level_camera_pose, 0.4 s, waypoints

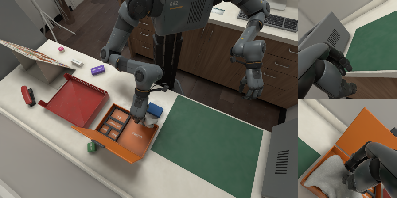R -61 646 231, 1 100 -1, -41 0 -91, 0, tips 15 42 121, 25 59 125, 6 59 126, -13 52 122. L 458 672 357, 2 98 -18, -12 18 98, 27, tips 17 -25 123, 25 -68 124, 6 -69 125, -15 -69 121. Base. Camera 800, -5 89 45, 100 5 0
R485661308501600499459500409000t500500500i500500500m500500500r500500500 L615668339502598482488518598027t500500500i500500500m500500500r500500500 B500500500

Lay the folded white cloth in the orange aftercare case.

R482662307502600499454500411000t506530484i498478490m500487494r500498499 Lm500501500r500501500
